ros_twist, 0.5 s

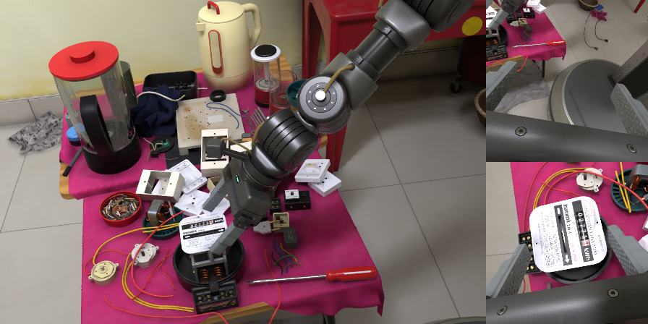R 426 -343 113, 64 6 -76, 10 -100 0, 90. L 369 46 311, -45 -74 -49, -87 50 5, 110. Camera 371 296 808, -1 -75 -66, -99 8 -9

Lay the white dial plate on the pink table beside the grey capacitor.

right_twist: {linear: {x: -0.001, y: -0.001, z: 0.010}, angular: {x: 0.00, y: 0.00, z: 0.00}}
right_gripper: {position: 0.078}
left_twist: {linear: {x: 0.000, y: 0.000, z: 0.000}, angular: {x: 0.00, y: 0.00, z: 0.00}}
left_gripper: {position: 0.110}
